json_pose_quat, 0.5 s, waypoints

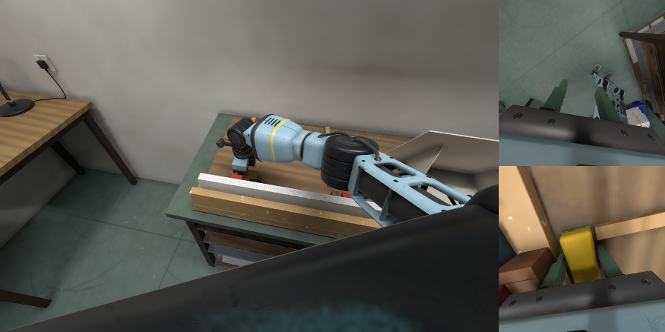R 571 -115 832, 1 1 -100, 90 -44 0, 53. L 286 482 1091, -11 -4 -99, 30 -95 0, 51. Base. Head -14 49. Camera 105 -19 1428, 64 -16 -75, -25 -97 0
{"right": {"position": [0.571, -0.115, 0.832], "rotation": [0.001, -0.848, -0.530, -0.004], "gripper": 0.053}, "left": {"position": [0.286, 0.482, 1.091], "rotation": [0.011, 0.987, 0.152, -0.056], "gripper": 0.051}, "base": [0.000, 0.000, 0.000], "head": [-0.250, 0.851]}

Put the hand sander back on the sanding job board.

{"right": {"position": [0.571, -0.115, 0.899]}}
